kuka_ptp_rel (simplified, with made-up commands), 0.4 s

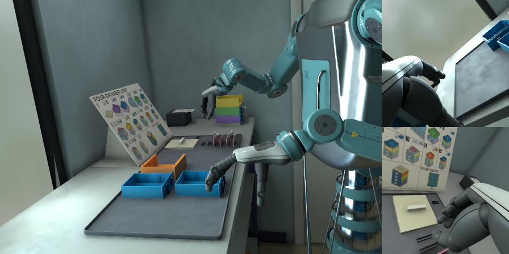R joints 20 49 -25 135 6 -110 97, 429 -348 933, 25 0 -97, 49 -86 12, 13, tips 16 32 123, 21 58 124, 4 61 124. L joints -22 20 -5 141 -7 -51 24, 388 243 883, 42 0 -91, -91 0 -42, 96, tips 15 12 123, 21 -106 124, 4 -106 125. Torso joints 316. Base. Camera 445 857 1184, 4 -97 -23, -100 -2 -9

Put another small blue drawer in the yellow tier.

R: PTP_REL {A1 11.11, A2 -11.99, A3 -13.98, A4 -7.08, A5 -4.97, A6 -1.19, A7 -5.74}
R: GRIP(18.7)
R: SET_thumb({thumb_x -0.2, thumb_y 0.1, thumb_z 0.1})
R: SET_index({index_x -1.0, index_y -0.4, index_z 0.2})
R: SET_middle({middle_x 0.0, middle_y -1.4, middle_z -0.5})
L: PTP_REL {A1 -0.07, A2 -0.05, A3 -0.03, A4 -0.24, A5 -0.07, A6 0.26, A7 0.02}
SET_torso({t1 1.2})
